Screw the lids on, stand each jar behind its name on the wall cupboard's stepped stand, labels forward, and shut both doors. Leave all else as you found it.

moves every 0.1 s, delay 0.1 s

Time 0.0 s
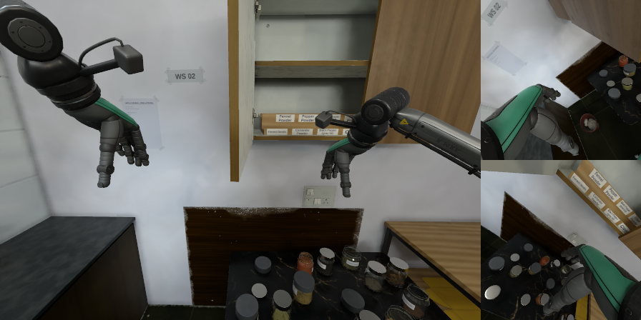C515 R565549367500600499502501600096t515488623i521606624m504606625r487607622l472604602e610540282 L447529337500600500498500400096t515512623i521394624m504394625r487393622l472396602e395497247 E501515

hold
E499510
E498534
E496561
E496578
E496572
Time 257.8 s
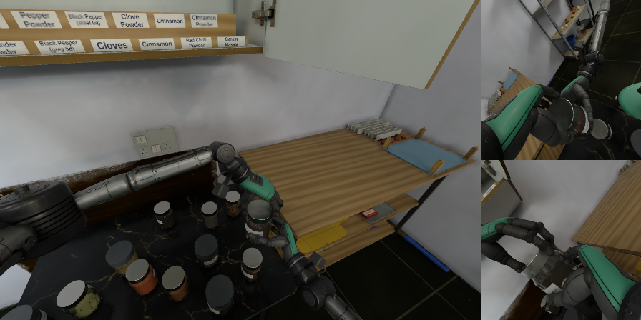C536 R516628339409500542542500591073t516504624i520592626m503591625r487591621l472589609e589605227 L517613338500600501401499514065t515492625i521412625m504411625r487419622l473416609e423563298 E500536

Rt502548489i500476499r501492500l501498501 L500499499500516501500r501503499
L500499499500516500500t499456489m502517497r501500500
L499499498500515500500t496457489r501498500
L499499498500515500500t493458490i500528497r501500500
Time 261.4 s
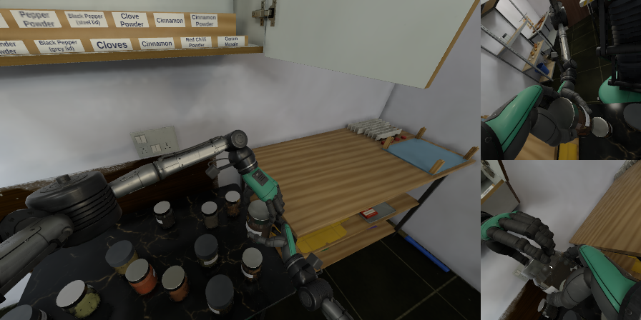C536 R516628339412501547547500588071t516504624i521590626m505590625r487590621l473590609e584607224 L517613338500600502422499562065t522491625i520411625m503411625r487418621l473416609e437562302 E500536

L497499499500508501500
L497499499500510501500
L497499499500511501500
L497499498500510502500
hold
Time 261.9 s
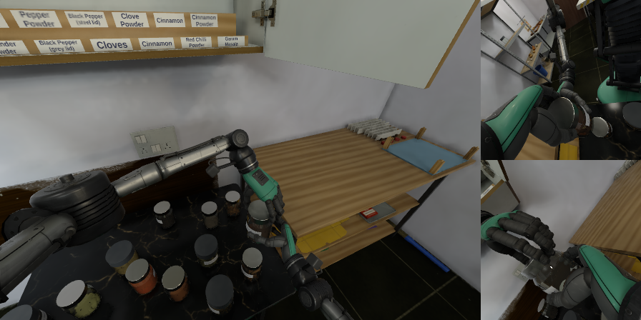C536 R516628339412501547547499588071t516504624i521590626m505590625r487590621l473591609e584607224 L517613339500600501425499566065t522491625i520411625m503411625r487419621l473416609e439561303 E500536

Lt483456487i502529497r502504500
Lt487456488i502529497r501502500
hold
L497499498500505501500r501504499
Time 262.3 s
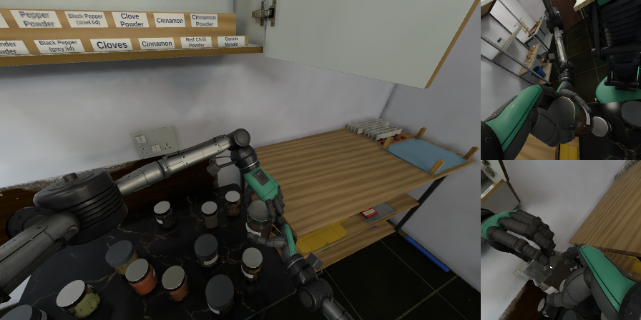C536 R516628339411501547547499589071t516503624i521589626m505590625r487590621l473591609e584607224 L517613339500600501426499567065t517491625i521410625m504411625r487419622l473416609e440561303 E500536

L497499498500499500500
L496499498500491500500
L496500498500487500500
L497499498500487501500t491457488i500527497m502518497r501505500
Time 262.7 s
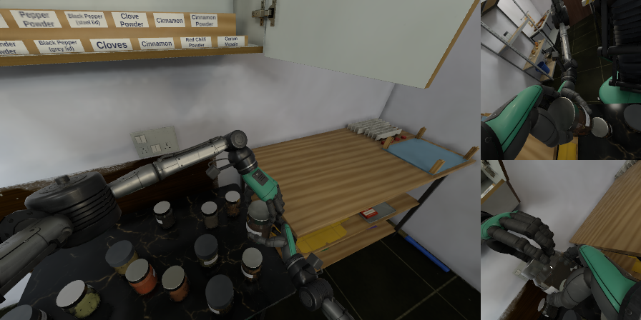C536 R516628339411501546546499589071t516504624i521590626m505590625r487590621l473591609e585607224 L517613338500600501419499558065t512491624i523411626m505410625r488418621l473416609e436562302 E500536

L497499498500493501500
L498499499
L498500500501502500500t498459489i499526497r500506499
Lt500459490
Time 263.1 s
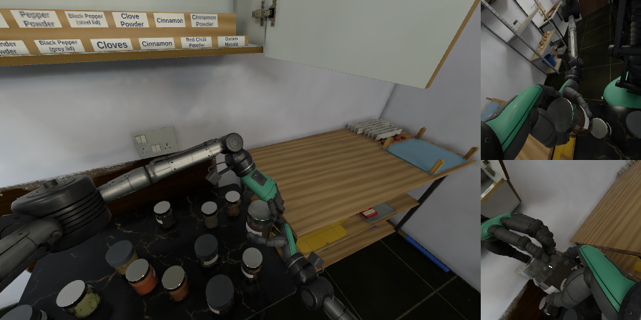C536 R516628339411501545545500590071t516504624i521590625m505590625r487590621l473591609e586606226 L517613338499600501413499549065t506490624i524411626m506410625r488416622l473416609e432563301 E500536

hold
Rt500537495i500484500m500491500r501494500l500497501 Lt502460491i498525498m501518498
R502499499t500513500i500495500m500497500r500498500l500499500 L498499500
R503499499t500499500i500501500m500501500r500501500l500501500 Lt504460491m500518497
Rt500499500i500501500l500501500 Lt505459490i498526497m500519497
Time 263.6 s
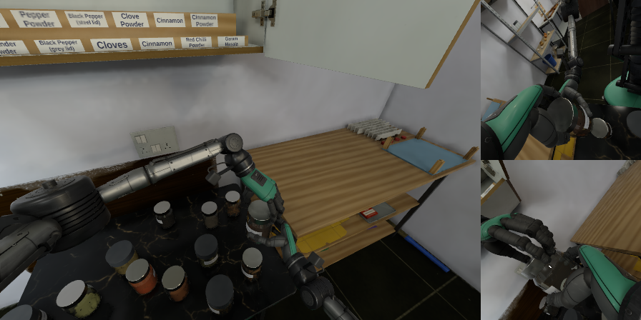C536 R516628339410501544544500590072t516503624i521590626m504590625r487590621l473591609e587606226 L517613338500600502413499549065t507490624i523411626m506409625r487417621l473416609e432563301 E500536

Rt499500500i500502500m500502500r500502500l499503499 Lt506458490i498527497
Rt501500500i500502500m500502500r500503500 Lt508457490r500506500
R502500499t500496500i500506500m500506500r500506500l500505498
R505499497t500490500i500510500m500511500r500510500l500508496 Lt509458490i497526497
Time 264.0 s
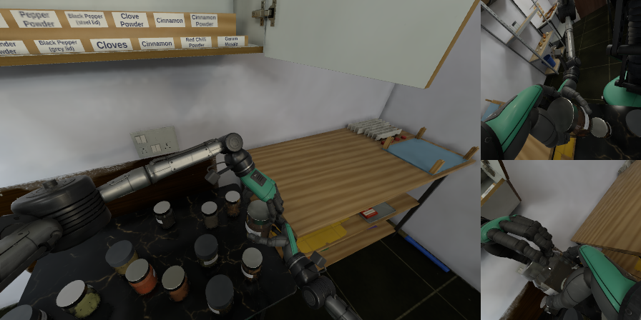C536 R516628339410500543543500590078t515500624i521593625m504593625r487593621l472593608e589606227 L517613338500600502413499550065t507491624i524412626m506410625r487417621l473416609e432563301 E500536

R509499495t500487498i500514497m500514499r500510500l500508496
R516499492t500490497i500510496m500511498r500509499l500507496 Lt509458490m499518497r501505500
R523500489t500496498i500504498m500505499r500507499 Lt508457490r501503500
R530500485i500503499 Lt508457490r500501500
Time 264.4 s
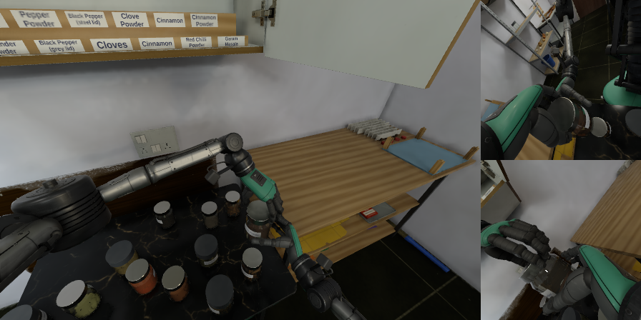C536 R520628337410500543543500590096t516487623i521605624m504607625r487605621l473600605e592604226 L517613338499600502414499550065t512491624i524411626m506411625r487419621l473416609e432563301 E500536

R535499483500501500500l499504498 L500499499500499500500i497527497r500499500
R539498482500505499500 L501499499500496500500
R539498482499508498500l499504498 L503500499500493500500
R535497483498511498500l499503498 L506501498500487500500t504456489r501502500
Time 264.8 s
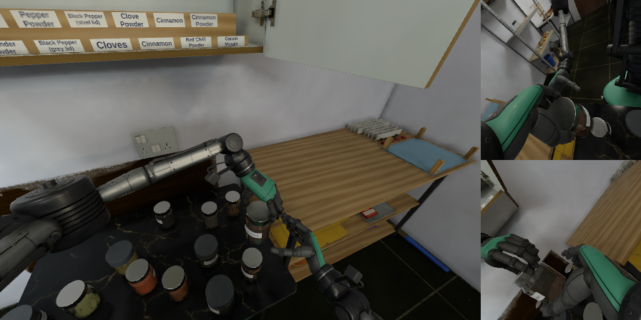C536 R534627330411501545545500589096t516486622i521608623m504608624r487609620l473603603e602596219 L517613338499600502412499548065t516492625i522411625m505411625r487419622l473416609e432563301 E500536

R530497485498513498500 L509502498500481500500r501504500e490499498
R522498489499512498500 L512502498500475500500t505455489r499502500
R514499493499509498500 L513502498500472500500i499528497r499499500
R507499498500505499500 L515503498500470500500r499497500
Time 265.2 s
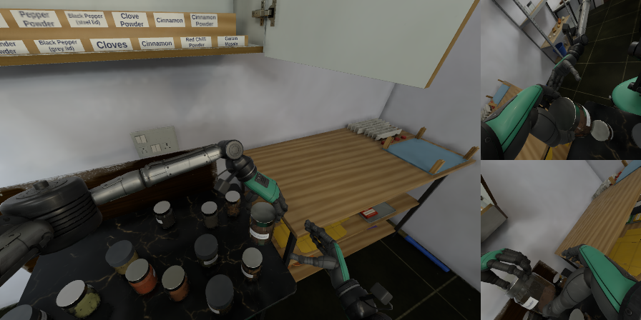C536 R548627325419506559559501581096t516486622i521608623m504608624r487609620l472604602e598594205 L520614338498600501403498525065t517492625i522411625m505412625r487420622l473416609e428563300 E500536

R502500500500502500500 L515503499501470500500t502456489r501499500
L515502499501470500500r501503500
L515502500500471499500i498527497r501506499
L513502500500473499500r500502500
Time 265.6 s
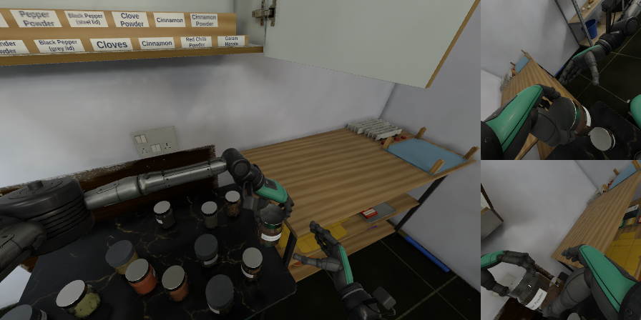C536 R549627325422506563563501578096t516486622i521608623m504608624r487609620l472604602e595594202 L526616337498600502402498482065t517492625i523411626m505412625r487419622l473416609e426563300 E500536

L511502499500477500500t504455489i498528497r499497500
L508501499500483500500
L505500500500489500500t503456489i498527497r501500500
Lr501506499
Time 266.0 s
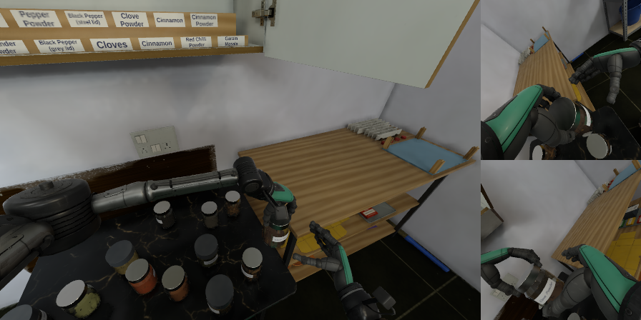C536 R549627325422506563563501578096t516486622i521608623m504608624r487609620l472604602e595594202 L531617337498600501412498452065t517492625i522411626m505412625r487419622l473416609e429564300 E500536

L501499500500498500500
L500499500i499528497r499499500
Lr499496501
hold
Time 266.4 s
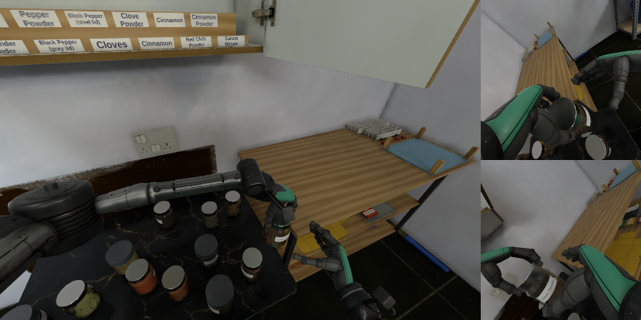C536 R549627325422506563563501578096t516486622i521608623m504608624r487609620l472604602e595594202 L532617337498600501415498447065t517492625i522411626m505412625r487421621l473416609e430564300 E500536

Lt502456489r501503500
R496500502 L500499500500502500500r501506499
R491500506500501500500 L500499500500503500500
R483501511 L499499500500504500500r499497500
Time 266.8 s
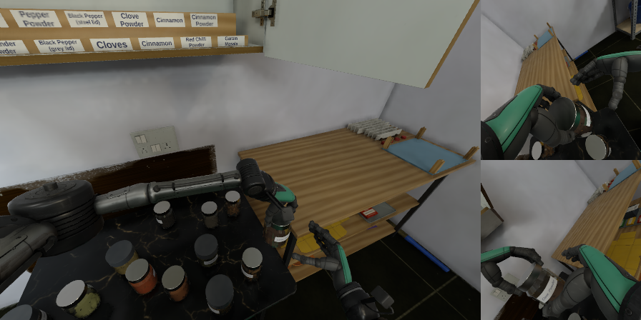C536 R548627325422506563563501578096t516486622i521608623m504608624r487609620l472605602e595595203 L532617337498600501414498449065t517492625i523411626m505412625r487421621l473416609e430564300 E500536

R477501514500502499500 L499499500500505500500e499495501
R475501517 L499499500500505500500
R476500517 L500498500500505500500i498527497r501505500
R479500516 L500499499500504500500
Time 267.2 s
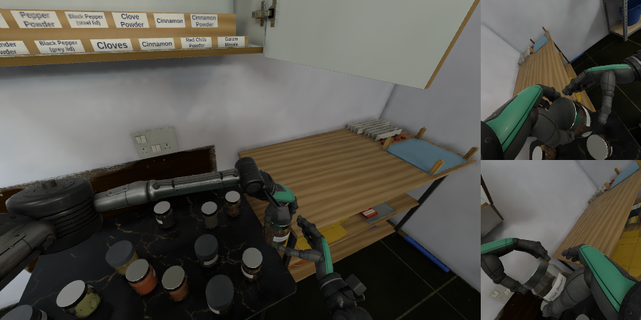C536 R539627332424506564564500577096t516486622i521608623m504608624r487609620l472605602e585602205 L532617337498600501411498455065t516492625i523411626m505412625r486418622l473416609e430563300 E500536

R483500514 L500499499500503500500r501502500
R487500511 Lt504455489i498528497r500496500
R491500507 L500499500
R495499503 Lr500499500
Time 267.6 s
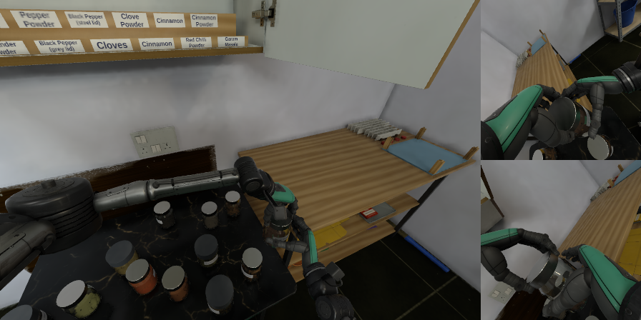C536 R533627337424507564564500577096t516486622i521608623m504608624r487609620l472605602e576606209 L531617337498600501409498458065t516492625i522411626m505412625r487419622l473416609e430563300 E500536

Lt502456489i498527497m501516498r501506499
hold
Lt503456489i498528497r500501500
R500500500 Lr499497500
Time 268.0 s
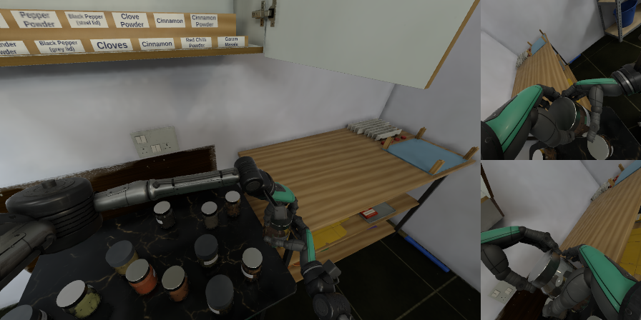C536 R532627338424507564564500577096t516486622i521608623m504608624r487609620l472605602e575607210 L531617337498600501409498458065t516492625i522411626m505412625r488421621l473416609e430563300 E500536

R500500500
Lt502456489r501502500
Rt500504502i500493502m500494501r500494501l500495503 Lr501506500
Rt499510503i500487502m500488501r500488501l500491505
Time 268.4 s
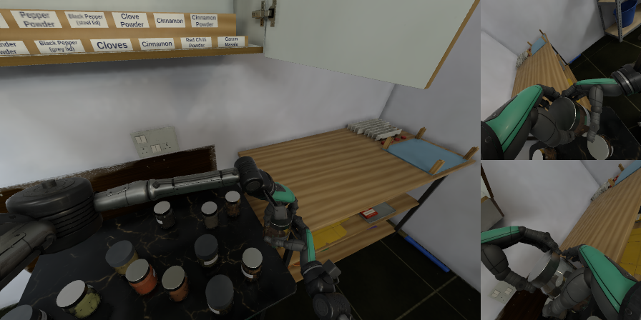C536 R532627338424507564564500577096t516486622i521608624m504608624r487609621l472605602e575607210 L531617337498600501409498458065t516492625i522411626m505411625r487420621l473416609e430563300 E500536

Rt500511502l500491505 Lt504456489r499498500
Rt500508501i500491500m500489500r500489500l500490504
Rt500506500i500490500m500488500r500488500l500490503
Rt500499500i500489500m500488500r500488500l500492502 Lt502456489r501504500
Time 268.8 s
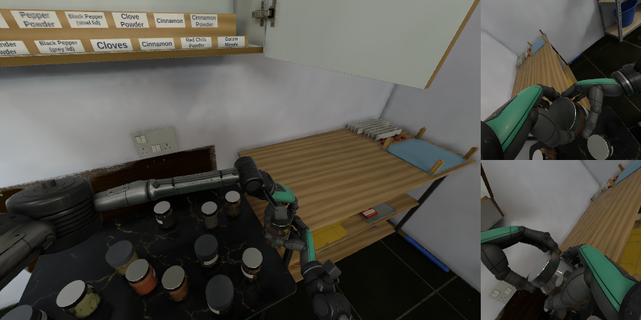C536 R532627338424507564564500577082t515496624i521592625m504593625r487594621l472592608e575607210 L531617337498600501409498458065t516492625i522411626m505411625r487419621l473416609e430563300 E500536

Rt500511501i500498500m500501500r500497500l500501500
Rt501532501i500492501m500500499 Li498527497r501502500
Rt502549495i499483500m500495499 Lt503456489i498528497r499497500
Rt502549494i499478499m500490499r501493500
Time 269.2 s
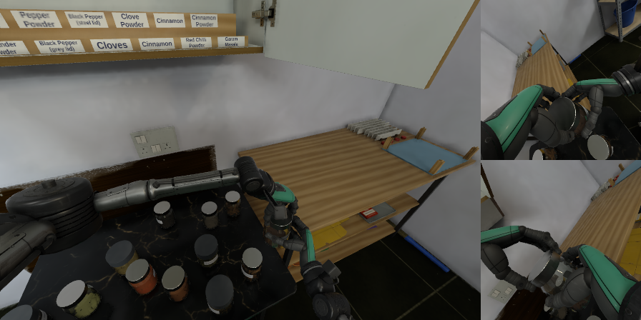C536 R532627338424507564564500577075t515500625i521590626m504591625r487591621l472591609e575607210 L532617337498600501409498458065t516492625i522411626m505411625r487420622l473416609e430563300 E500536

Rt502547492i499474498m500487499l500498501 Lr500501500
Lr501506499
hold
Lt504456489m501517497r500499500
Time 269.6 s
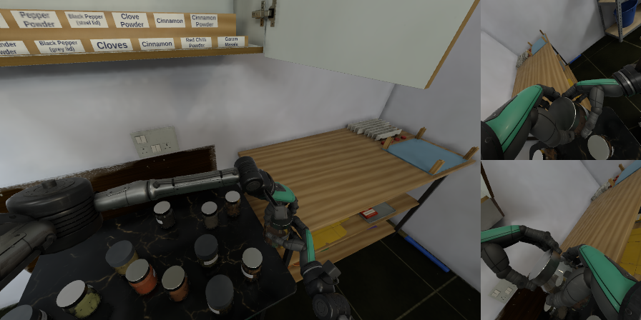C536 R532627338424507564564500577074t515501625i521590626m504590625r487591621l472589609e575607210 L532617337498600501409499458065t516492625i522411626m505411626r487421621l473416609e430563300 E500536

Lr500496500
Lr500498500 B500500502
Lt503456489m500517497r501505500 B500501507
B500502515
Lt504456489m501517497r500502500 B500504523
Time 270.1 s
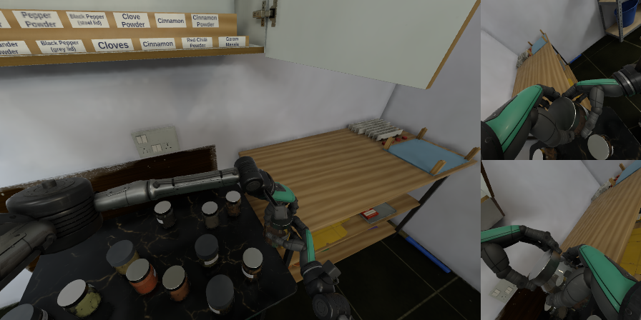C536 R532627338424507564564500577074t515501625i521590626m504590625r487591621l472589609e575607210 L532617337498600501409499458065t516491625i522411626m505411625r487419621l473416609e430563300 E500536

Lr500498500 B500505531
B501506539
Lr500501500 B501506547
L499499499500500500500t503457489r501505500 B501507554
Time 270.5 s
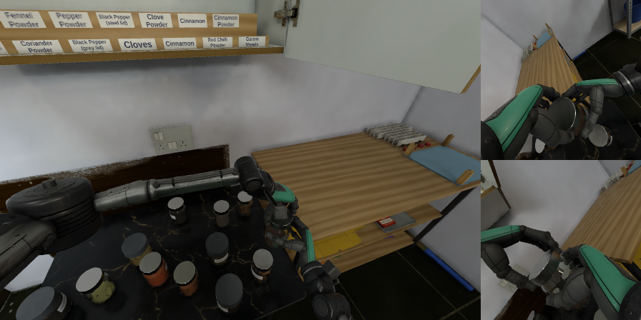C536 R532627338423507564564500577074t515501625i521590626m504590625r487591621l472589609e575607210 L532617337498600501409499458065t516491625i522411626m505411625r487419621l473416609e430563300 E500536

B500509560
Lt504456489r500499500 B500510565
B500510571
B500511576
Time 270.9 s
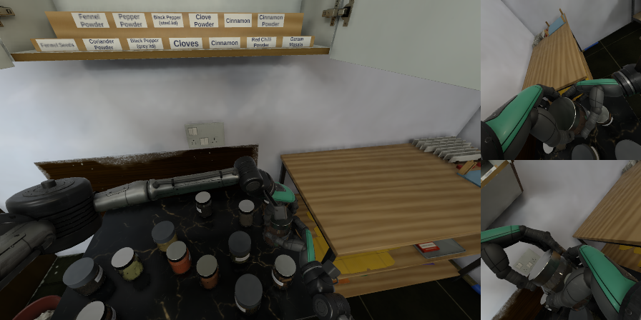C536 R531627337423507564564500577074t515501625i521589626m504590625r487590621l472589609e575607210 L531617337498600501409499458065t516491625i522411626m505411625r487420622l473416609e429563300 E500536

Lr500503500 B500512580
B500512582
B500512585
Lr500499500 B501512586
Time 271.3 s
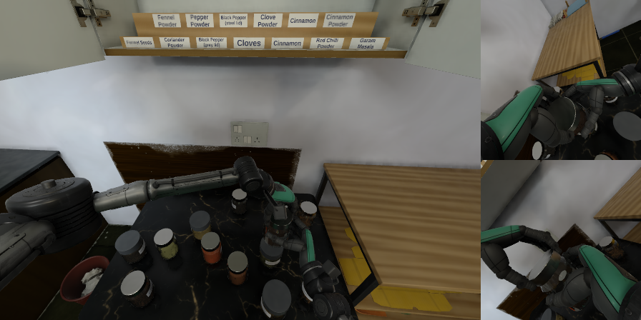C536 R532627338423507564564500577074t515501625i521589626m504590625r487590621l472589609e575607210 L532617337498600501409499458065t516491625i522411626m505411625r487420622l473416609e430563300 E500536

B501512587
B500512587
Lr500503500 B500513587
Lr501504499 B500513586
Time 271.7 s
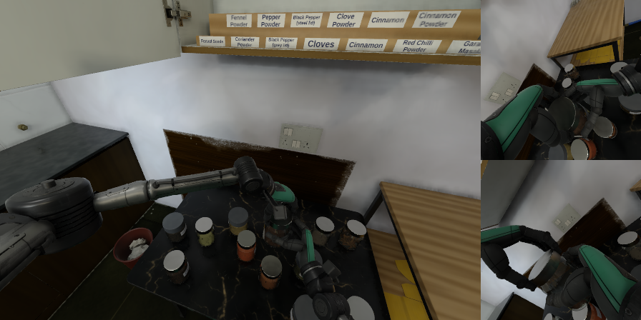C536 R532627337423507564564500577074t515501625i521589626m504590625r487590621l472589609e575607210 L532617337498600501409499458065t516491625i522411626m505411625r487419622l473416609e430563300 E500536

Lr500501500 B500512583
Lr500498500 B500511580
B501511576
Lr500501500 B501510572
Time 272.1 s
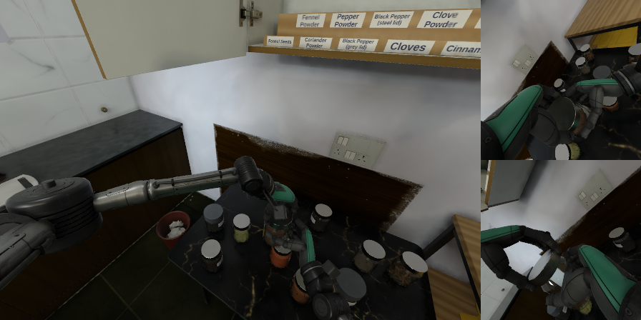C536 R532627338423507564564500577074t515501625i521589626m504590625r487590621l472589609e575607210 L532617337498600501409499458065t516491625i522411626m505411625r487419622l473416609e430563300 E500536

Lr501505499 B500510566
B500509560
Lr500499500 B500508554
B500506548
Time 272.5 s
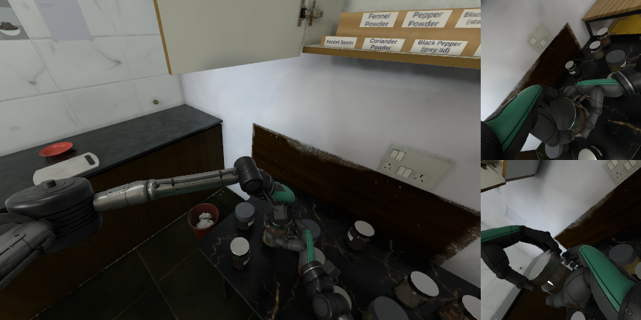C536 R532627337423507564564500577074t515501625i521589626m504590625r487590621l472589609e575607210 L532617337498600501409499458065t516491625i522411626m505411625r487420621l473416609e430563300 E500536

B500506540
Lr500503500 B501505532
Lm500517497r501504500 B501504524
Lr500502500 B500502517
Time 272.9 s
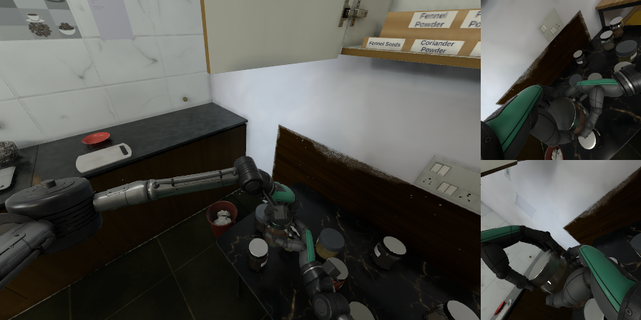C536 R532627338424507564564500577074t515501625i521589626m504590625r487590621l472589609e575607210 L532617337498600501409499458065t516491625i522411626m505411625r487419621l473416609e430563301 E500536

Lr500498500 B500501509
hold
Lm501517497r500501500
Lt503457489r501505500
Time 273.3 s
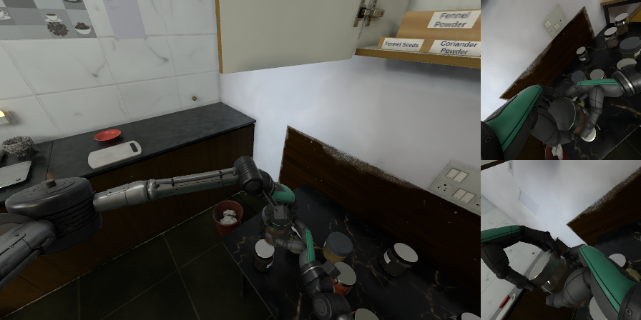C536 R532627338423507564564500577074t515501625i521589626m504590625r487590621l472589609e575607210 L532617337498600501409499458065t516491625i522411626m504411625r487419622l473416609e430563300 E500536

Lt504457489r500504500
Lr500499500
Lr500497500
hold
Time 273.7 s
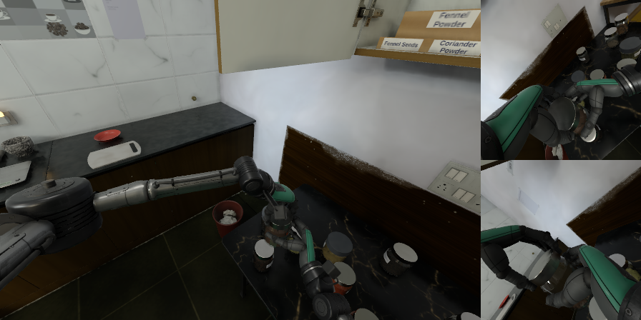C536 R532627338423507564564500577074t515501625i521589626m504590625r487590621l472589609e575607210 L532617337498600501409499458065t516491625i522411626m505411625r487419622l473416609e430563300 E500536

Lt503457489r501505499
hold
Ri500475498r499492500 Lt504457489r500503500
R500500500500500500500 L500499500t502471496i499519499m501511499r500501500
Lt500493500i500504500m500503500r500499500
Lt500501500i500499500m500499500l500499500
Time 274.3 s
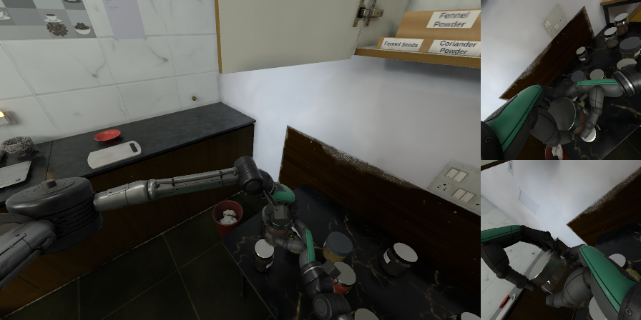C536 R532627338423507564564500577074t515501625i521589626m504590625r487590621l472589609e575607210 L532617337498600501409499458065t516492625i522411626m505411625r487420621l473416609e430563300 E500536

Lt500501500i500498500m500498500r500498500l500498500
Lt500501500i500498500m500498500r500498500l500497500
Lt500501500i500498500m500498500r500497500l500497500
Lt500506499i499494500m500494500r500491500l501496500
Lt500512499i499489499m500489499r500486500l500492498
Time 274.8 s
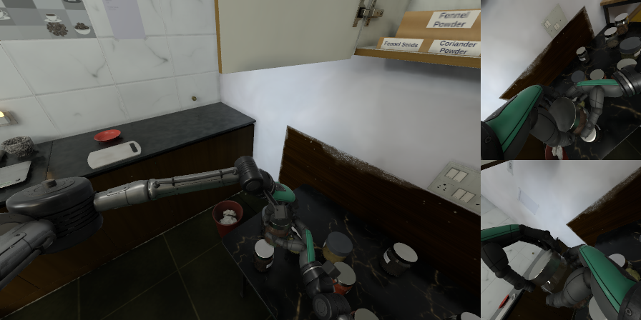C536 R532628338423507564564500577074t515501625i521590626m504590625r486590621l472588609e575607210 L532617337498600501409499458072t516495625i522407625m505408626r487417621l473413609e430563300 E500536

Lt499511500m500490500r501487500l500491497
Rt501546493r501492500 Li500496500m500496500r501492500l499492497
Lt500501500i500501501m500501500
Lt500499500i500503501m500503500
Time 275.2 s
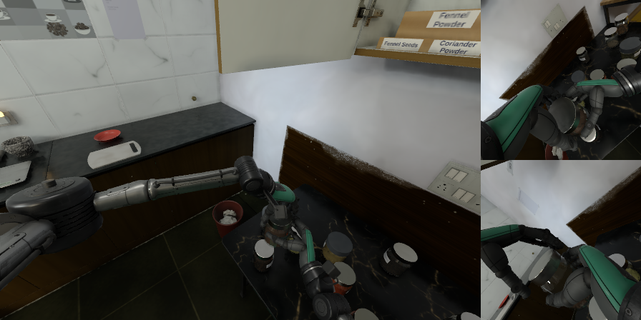C536 R532628338423507564564500577074t515501625i521590626m504590625r486590621l472588609e575607210 L532617337498600501409499458095t515507624i521396625m504397625r488402622l473403606e430563300 E500536

Li500504500r500499500
hold
hold
hold
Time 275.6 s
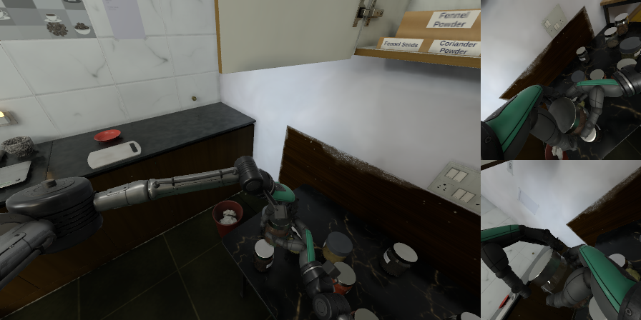C536 R532628338423507564564500577074t515501625i521590626m504590625r487590621l472589609e575607210 L532617337498600501409499458090t515506624i521401625m504400625r488400622l472401605e430563300 E500536

L500499499
hold
L499497500
L499491500
L498484500500499498500
R501498500 L494475501499496495500
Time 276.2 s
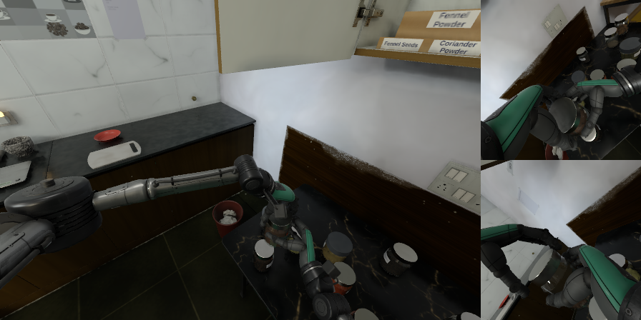C536 R532628338423507564564500577074t515501625i521590626m504590625r487590621l472589609e575607210 L531616337498600501409498458090t515506624i521401625m504400625r488400622l472401605e429562301 E500536

R504494500 L487469502498492492500
R510488501501502500500 L479469502496487487500
R518479502501503499500 L472475502495482481500
R528468504501505499500 L466485502493479477500
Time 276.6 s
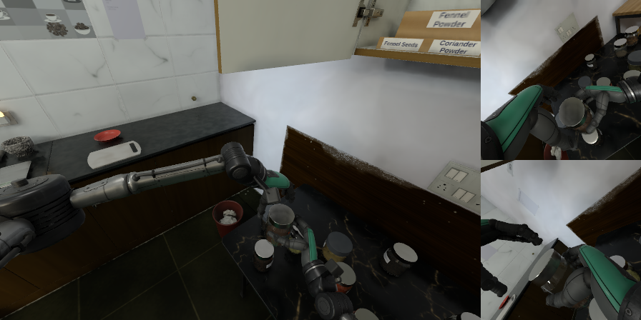C536 R534626338424507565565500576074t515501625i521590626m504590625r487590621l472589609e575607209 L527604337509600498415507448090t515506624i521401625m504400625r488400622l472401605e421561298 E500536

R536459505502506499500 L462494501491477475500
R543453506503508499500 L461502500490477475500
R547450506503508499500 L461508499489477474500e459514454
R549449505503509499500 L460513498488478474500
